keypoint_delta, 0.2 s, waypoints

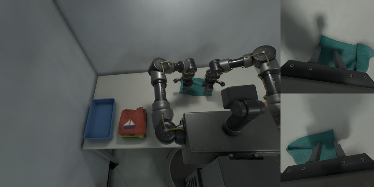R 372 1058 676, 0 100 0, -20 0 -98, 40. L 215 1058 708, 0 100 0, 20 0 98, 40. Base. Camera 1074, -12 83 55, 99 14 0

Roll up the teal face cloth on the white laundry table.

R500503500500499500500499500 L500503500500499500500499500
